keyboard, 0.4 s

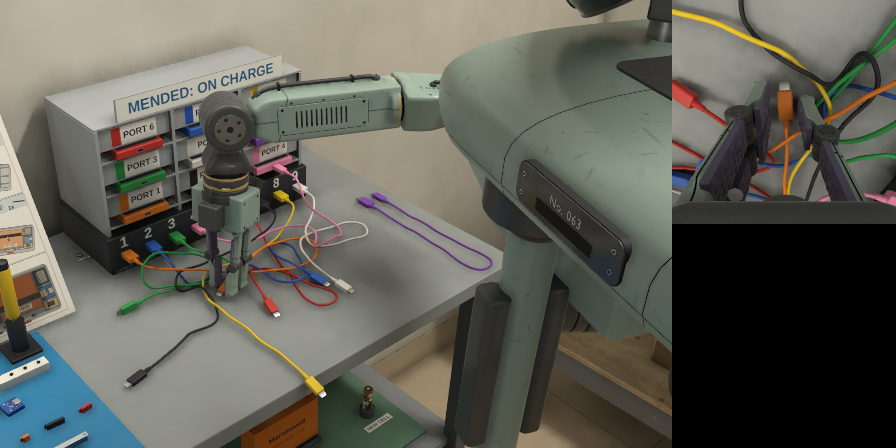R -147 714 1014, -4 100 -9, -89 1 46, 23. Base. Camera 737, 1 52 85, 100 -2 0

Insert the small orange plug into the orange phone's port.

> d4 r1 w10 i2 q3 l1
